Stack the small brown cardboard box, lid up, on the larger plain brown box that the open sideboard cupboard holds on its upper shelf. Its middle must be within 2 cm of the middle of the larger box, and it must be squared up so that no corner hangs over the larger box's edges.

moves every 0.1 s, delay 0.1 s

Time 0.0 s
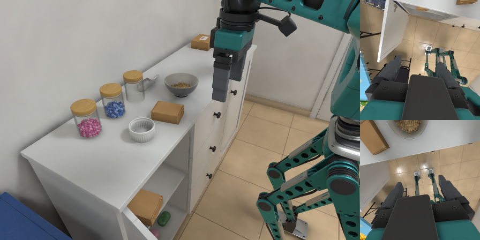C537 R545582456500600500549500587094e604539498 L527565362500600500549500587094e569519302

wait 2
L498502497500498500500
L494505493501496501500
L490508489502494502500
L487511485503491503500e504515490
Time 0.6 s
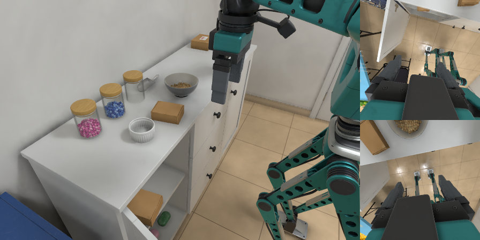C537 R545582456500600500549500587094e604539498 L526567360499600501546500589094e570521301

L485515482503489503500e505518488
L483519481503487503500e503524488
L481525480504486503500e502530488
L480531482504486503500
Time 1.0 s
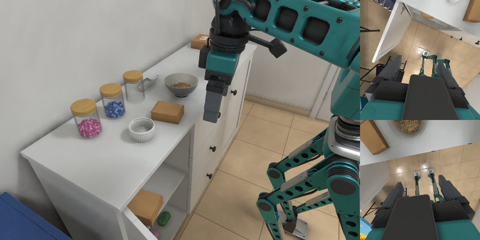C537 R545582456500600500549500587094e604539498 L519573353495600505531497595094e571529296

L480536486503486502500
L481542492503487502500e494541497
L481545500503488502500
L481547510503490502500e488544506
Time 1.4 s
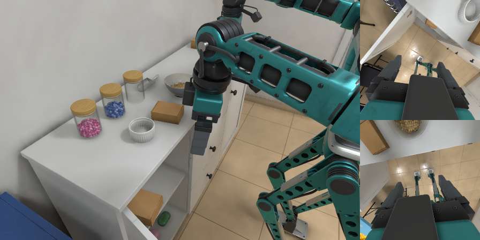C537 R545582456500600500549500587094e604539498 L511589347490599509510492599094e570546292

L482548520502492503500e486534512
L482544531501495504500e482536518
L484541541500498504500e479538525
L484534549500500506500e477532530
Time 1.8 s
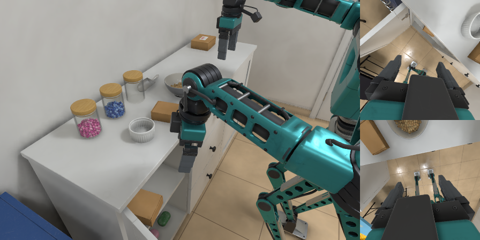C537 R545582456500600500549500587094e604539498 L503610355485598511498488599094e563565298

L486528557499502508500e475524534
L487520561499504510500e475519537
L489512563499506512500e476515540
L491505563498507513500e478509540
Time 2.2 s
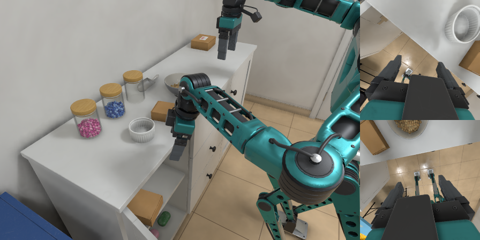C537 R545582456500600500549500587094e604539498 L497623380475596511502489599094e552577314

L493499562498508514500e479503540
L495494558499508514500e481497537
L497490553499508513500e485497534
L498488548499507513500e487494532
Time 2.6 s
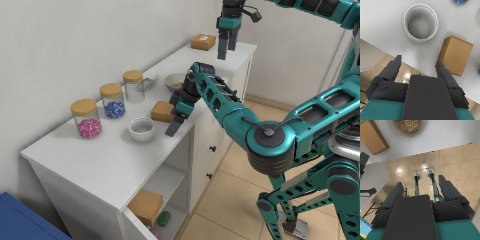C537 R545582456500600500549500587094e604539498 L494624407457590512515494599094e543579332

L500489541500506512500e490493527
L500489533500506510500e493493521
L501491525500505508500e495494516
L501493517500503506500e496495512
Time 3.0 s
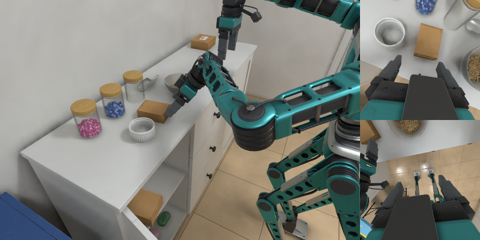C537 R545582456500600500549500587094e604539498 L494619426443581517526498597094e539577344

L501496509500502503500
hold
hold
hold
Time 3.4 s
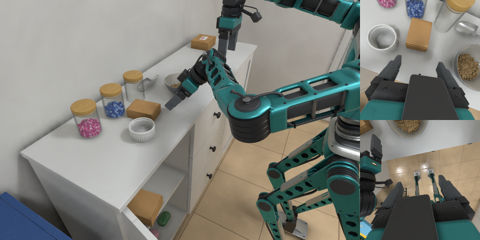C537 R545582456500600500549500587094e604539498 L494616431439577519529500596094e538575348

L489500501
L478499502500501500500
L471499503500502500500
L467500503500502500500
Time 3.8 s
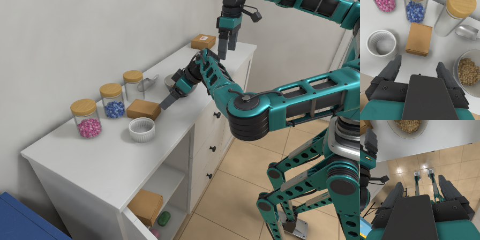C537 R545582456500600500549500587094e604539498 L488616432440578519530500595094e538575349

L466503504500502500500
L467508505500502500500
L470516505
L475522506
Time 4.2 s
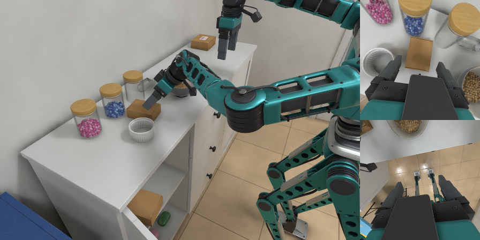C537 R545582456500600500549500587094e604539498 L473619434441578520533500595094e537574355

L482522505
L487518504
L491513503
L494509502
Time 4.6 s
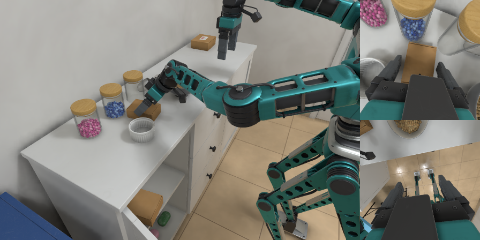C537 R545582456500600500549500587094e604539498 L465628436441578521533500594094e538577363

L497505501
hold
hold
hold
L500500500500500500460
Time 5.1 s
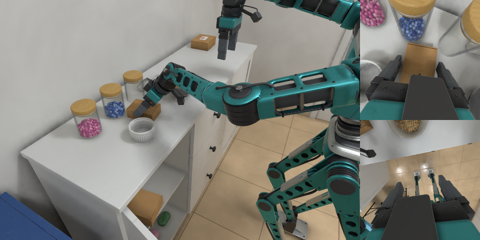C537 R545582456500600500549500587094e604539498 L464629437440578521533500594094e539578365

L500500500500500500460
L500500500500500500460
L500500500500500500460
L500500500500500500460
L500500500500500500490
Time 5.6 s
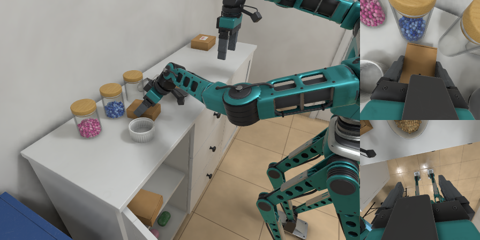C537 R545582456500600500549500587094e604539498 L464629436440578521533500594079e539578365

L500500500500500500490
L500500500500500500490
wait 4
L501494500
L504487500500501500500e497492493
L513483498
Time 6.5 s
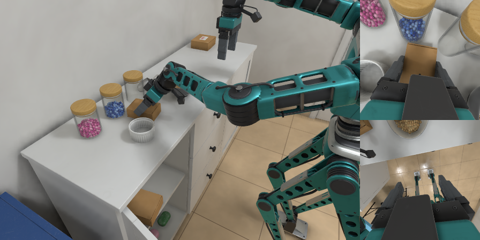C537 R545582456500600500549500587094e604539498 L465628437440578521533500594079e539578365

L523483494500501499500
L534484489500502499500
L544486485500503500500
L548491481500503500500
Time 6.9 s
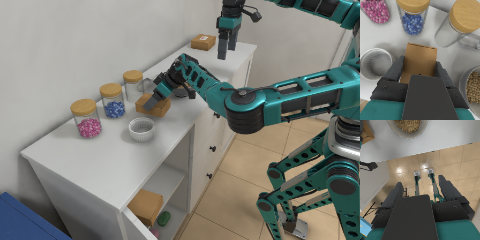C537 R545582456500600500549500587094e604539498 L477620433441578523536500593079e538575355

L548496478e506498463
L547500474499502499500e508497463
L546502471499503499500e511498463
L544505469e513498463
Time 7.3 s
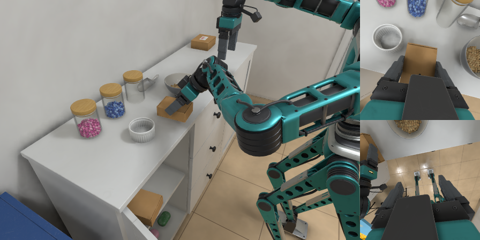C537 R545582456500600500549500587094e604539498 L498618422442578525539500592079e540575338

L542508467500501499500
L539510464500502499500
L536511463
L529511468
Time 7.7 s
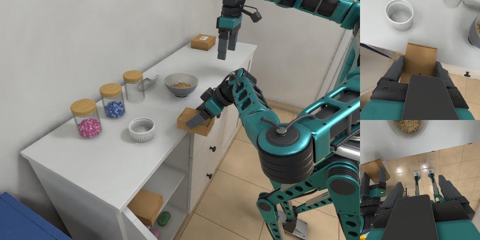C537 R545582456500600500549500587094e604539498 L515621406443578526542500591079e547574320

L521509475
L511505486499500499500
hold
L500500500
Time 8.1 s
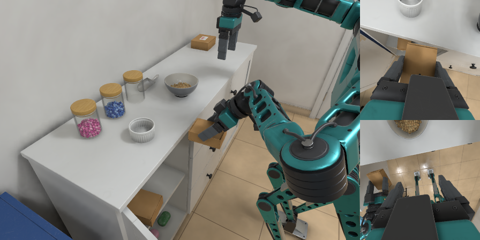C537 R545582456500600500549500587094e604539498 L523624397444578526542500591079e553571310

hold
L500500500
R500503500e500504500 L500503500e499501500
R500509500e500509500 L500509500e499507500
R500516500e500515500 L500515500e500515499
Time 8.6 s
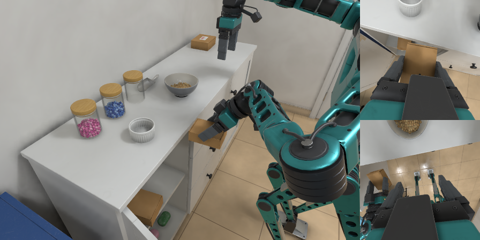C537 R545583456500600500549500587094e604540498 L523625397444579526542500591079e553571310

R500521500e500520500 L500521500e501520499
R500525500e500523501 L500526500e501521500
R500522500e500520501 L500522500e500518500
R500517500e500517500 L500517500e500517499
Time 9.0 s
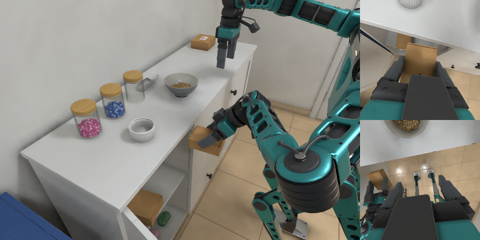C537 R545592456500600500549500587094e604548498 L523634397444579526542500591079e553579310

R500517500e500517500 L500516500e500517499
R500518500e500517500 L500517500e500517499
R500517500e500517500 L500517500e500517499
R500516500e500517500 L500517500e500517499
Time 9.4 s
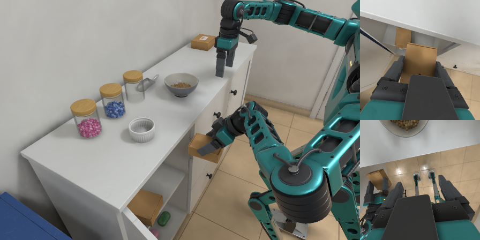C537 R545600456500600500549500587094e604556498 L523642397444579526542500591079e553587310

R500516500e500517500 L500517500e500517499
R500516500e500517500 L500516500e500517499
R500517500e500517500 L500517500e500517499
R500518500e500517500 L500517500e500517499
